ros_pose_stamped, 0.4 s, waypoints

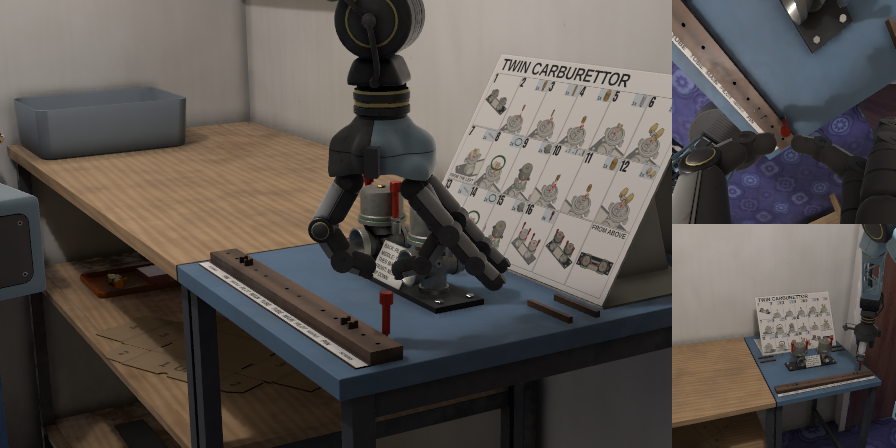R 586 -54 882, 0 1 -100, 63 -78 -1, 17, tips 0 -21 158, 30 122 160, 0 19 160, -30 122 160. Base. Camera -172 -953 1232, 59 77 -24, 79 -62 -3
pose: {position: {x: 0.5859, y: -0.0538, z: 0.8823}, orientation: {x: -0.943, y: -0.333, z: -0.003, w: 0.004}}
gripper: {position: 0.0167}
thumb: {thumb_x: 0.0000, thumb_y: -0.0214, thumb_z: 0.1580}
index: {index_x: 0.0303, index_y: 0.1218, index_z: 0.1596}
middle: {middle_x: 0.0000, middle_y: 0.0186, middle_z: 0.1601}
ring: {ring_x: -0.0303, ring_y: 0.1218, ring_z: 0.1596}
base: {forward: 0.0000, left: 0.0000, turn_left: 0.000}

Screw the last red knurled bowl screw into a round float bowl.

pose: {position: {x: 0.5872, y: -0.0565, z: 0.8622}, orientation: {x: -0.942, y: -0.337, z: -0.003, w: 0.003}}
gripper: {position: 0.0168}
thumb: {thumb_x: 0.0000, thumb_y: -0.0209, thumb_z: 0.1581}
index: {index_x: 0.0303, index_y: 0.1254, index_z: 0.1561}
middle: {middle_x: 0.0000, middle_y: 0.0187, middle_z: 0.1601}
ring: {ring_x: -0.0303, ring_y: 0.1251, ring_z: 0.1564}
base: {forward: -0.0001, left: 0.0000, turn_left: 0.000}
